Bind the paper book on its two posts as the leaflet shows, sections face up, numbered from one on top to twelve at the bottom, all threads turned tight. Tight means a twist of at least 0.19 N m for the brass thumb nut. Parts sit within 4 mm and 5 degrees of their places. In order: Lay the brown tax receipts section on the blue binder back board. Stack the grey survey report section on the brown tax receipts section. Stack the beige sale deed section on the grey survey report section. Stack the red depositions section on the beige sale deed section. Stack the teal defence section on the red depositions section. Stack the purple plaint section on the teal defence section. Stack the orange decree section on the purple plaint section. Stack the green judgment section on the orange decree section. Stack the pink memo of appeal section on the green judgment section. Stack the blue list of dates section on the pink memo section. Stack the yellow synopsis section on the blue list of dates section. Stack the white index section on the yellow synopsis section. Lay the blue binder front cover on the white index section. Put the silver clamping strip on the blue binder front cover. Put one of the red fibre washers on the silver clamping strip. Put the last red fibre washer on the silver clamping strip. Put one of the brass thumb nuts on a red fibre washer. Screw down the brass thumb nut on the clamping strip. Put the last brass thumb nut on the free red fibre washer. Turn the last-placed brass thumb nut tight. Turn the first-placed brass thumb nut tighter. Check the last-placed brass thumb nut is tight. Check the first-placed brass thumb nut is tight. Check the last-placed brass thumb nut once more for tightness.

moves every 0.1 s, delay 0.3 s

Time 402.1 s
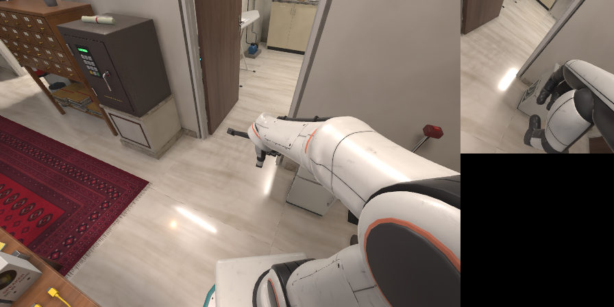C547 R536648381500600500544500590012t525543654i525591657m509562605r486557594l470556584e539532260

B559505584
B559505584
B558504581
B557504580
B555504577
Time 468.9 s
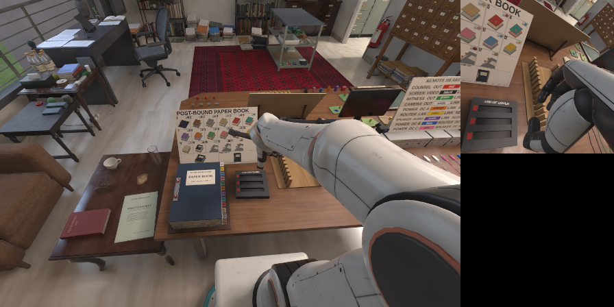C547 R537647379500600500543500590019t524538655i524595657m509562606r486557594l469555584e539532258

hold
B500499498
B501498494
B502495487
B503492481
B504489474
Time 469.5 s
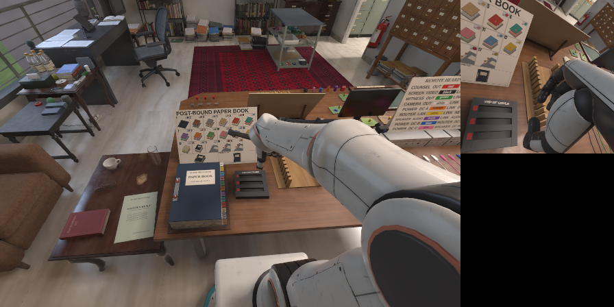C547 R537648379500600500544500590019t524538655i524595657m509562606r486557594l469555584e539532258

B505487468
B506485462
B507482455
B508479449
B508477444
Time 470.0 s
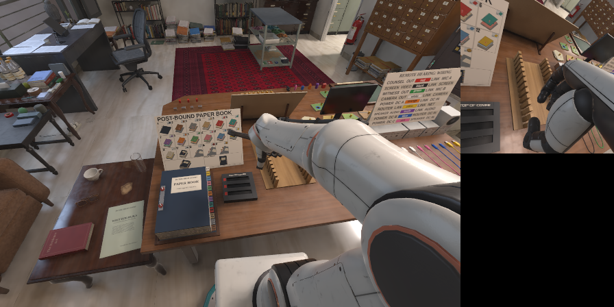C547 R537648379500600500544500590019t524538655i524595657m509562606r486557594l469555584e538532258

B509475439
B509474435
B510472431
B510471428
B511469424
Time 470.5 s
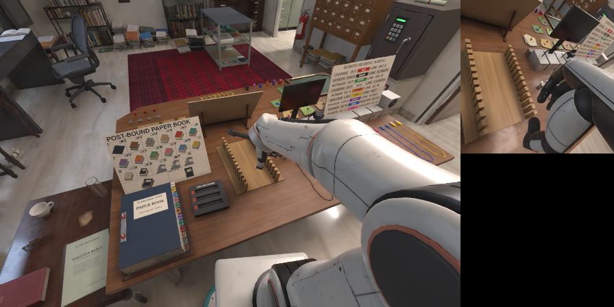C547 R537648379500600500544500590019t524538655i524595657m509562606r486557594l469555584e538532257

B511468422
B511467420
B511467418
B511466417
B511465415
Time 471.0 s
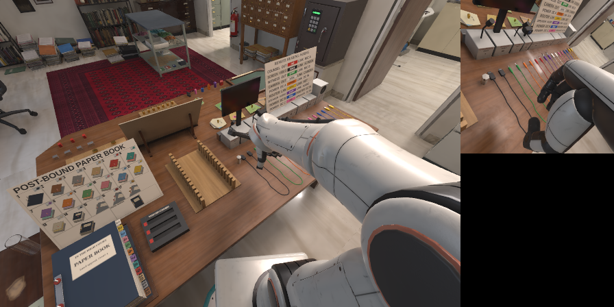C547 R537648379500600500543500590019t524538655i524595657m509562606r486557594l469555584e537532257

B511466417
B511466416
B511466417
B511468421
B511469422
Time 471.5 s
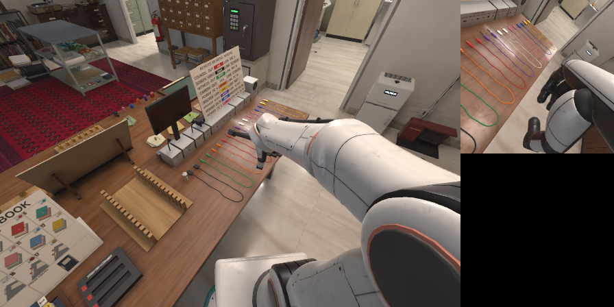C547 R537648379500600500543500590019t524538655i524595657m509562606r486557594l469555584e537532257

B511470426
B510471428
B509472432
B509474436
B509476442
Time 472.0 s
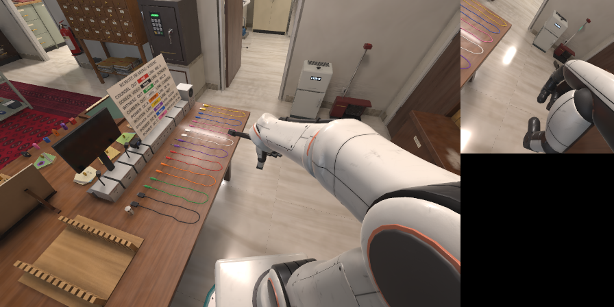C547 R537648379500600500543500590019t524538655i524595657m509562606r486557594l469555584e537532257

B508478445
B507481451
B506483457
B506485464
B505488470
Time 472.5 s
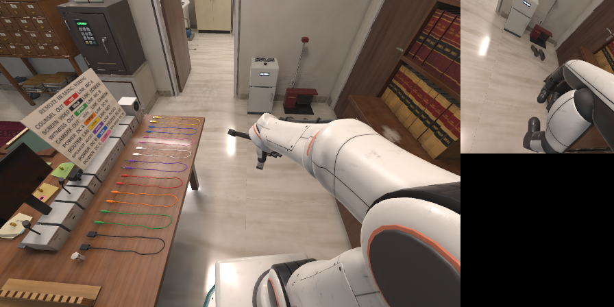C547 R537648379500600500543500590019t524538655i524595657m509562606r486557594l469555584e538532257

B504490476
B503493482
B502496489
hold
B502499499
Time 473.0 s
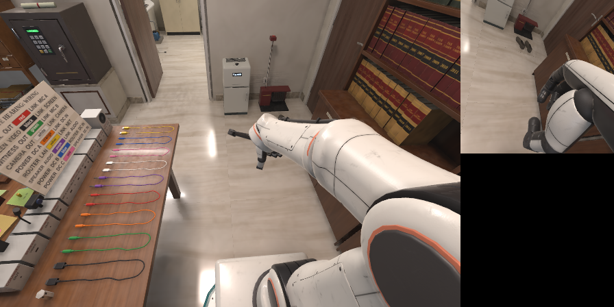C547 R537648379500600500543500590019t524538655i524595657m509562606r486557594l469555584e538532258

B506500500
B511500500
B516500500
B520500500
B525501500
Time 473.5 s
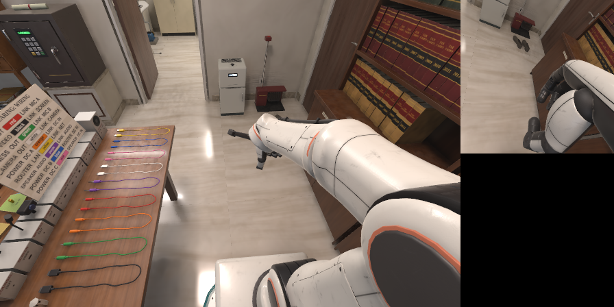C547 R537648379500600500544500590019t524538655i524595657m509562606r486557594l469555584e539532258

B529501500
B533501500
B537500500
B542500500
B545501500
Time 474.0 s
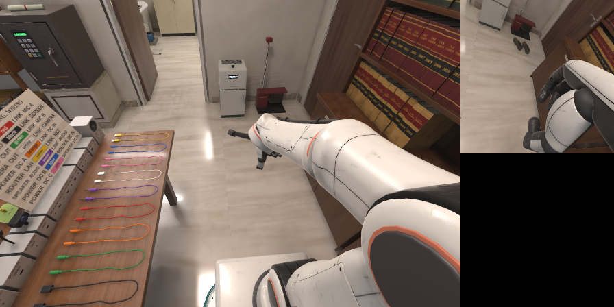C547 R537648379500600500544500590019t524538655i524595657m509562606r486557594l469555584e539532256

B548501500
B552501500
B555501500
B558501500
B561501500
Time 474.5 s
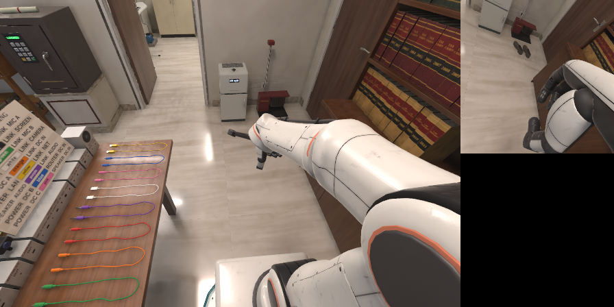C547 R537648379500600500544500590019t524538655i524595657m509562606r486557594l469555584e539532255

B563501500
B566501500
B568501500
B571501500
B571501500
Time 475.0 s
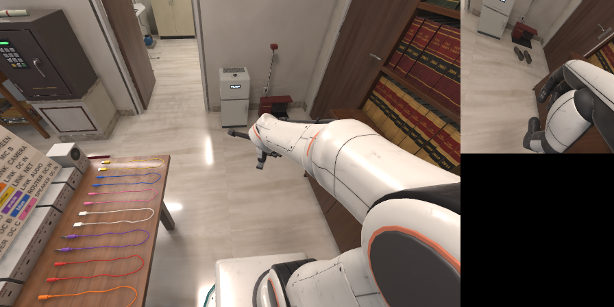C547 R537648379500600500543500590019t524538655i524595657m509562606r486557594l469555584e539532255

B572501500
B573501500
B575501500
B574501500
B574501500
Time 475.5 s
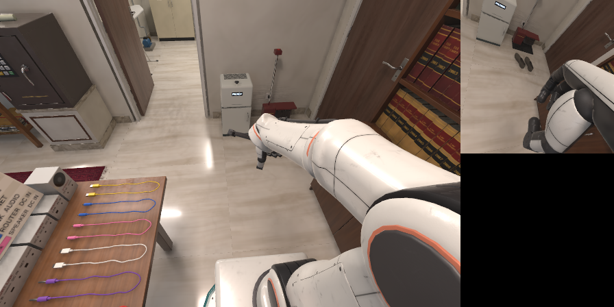C547 R537648379500600500544500590019t524538655i524595657m509562606r486557594l469555584e539532254

B573501500
B574501500
B574501500
B573501500
B571501500
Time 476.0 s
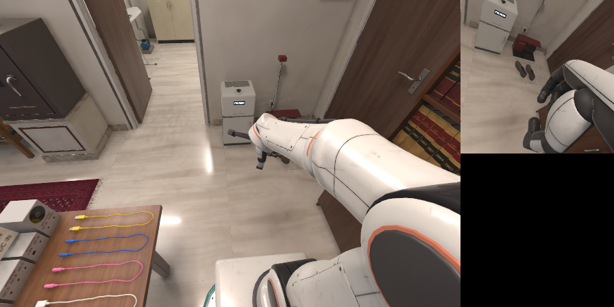C547 R537648379500600500544500590019t524538655i524595657m509562606r486557594l469555584e539532254

B568501500
B567500500
B566500499
B562501499
B559501500
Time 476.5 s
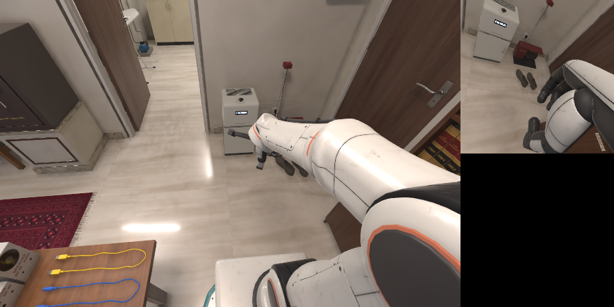C547 R537648379500600500544500590019t524538655i524595657m509562606r486557594l469555584e539532255

B558501500
B554501500
B551501500
B548501500
B544500500
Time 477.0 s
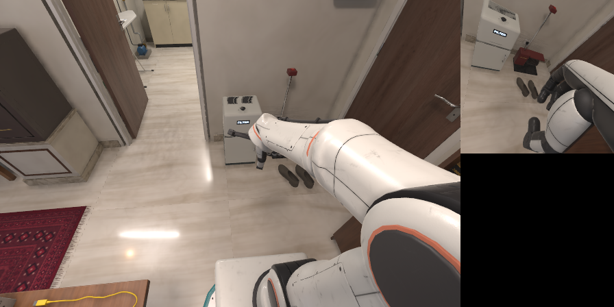C547 R537648379500600500544500590019t524538655i524595657m509562606r486557594l469555584e539532255

B540500500
B535501500
B532501500
B528500500
B523500500
